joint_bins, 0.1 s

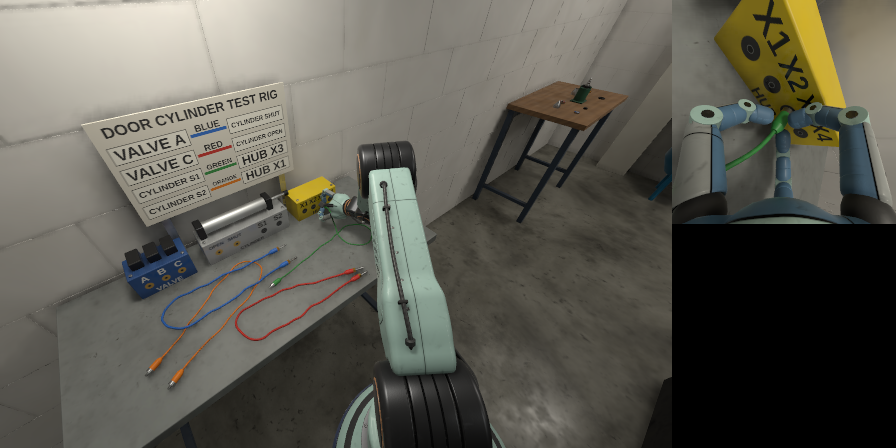R joints 52 59 86 122 46 -88, 547 -493 45, 88 -18 -44, 5 -89 45, 20, tips 0 -21 131, 12 7 129, -17 9 132. Torso joints 305. Base. Camera 20 143 704, 44 -59 -68, -80 -59 0

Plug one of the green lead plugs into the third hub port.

129 125 131 128 129 128 47 128 128 129 128 128 128 128 128 128 128 128 128 128
